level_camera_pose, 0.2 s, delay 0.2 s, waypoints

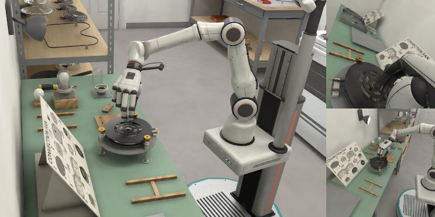R -77 780 1339, -3 97 -23, -20 -23 -95, 31, tips 19 42 175, 34 95 178, 9 95 178, -14 57 94, -30 56 84. Base. Camera 919, 4 48 88, 100 -8 0
R481695585497597477480477405031t500500500i500500500m500500500r500500500l500500500 B500500500

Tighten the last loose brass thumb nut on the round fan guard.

R480696589496597477480477405045t499487503
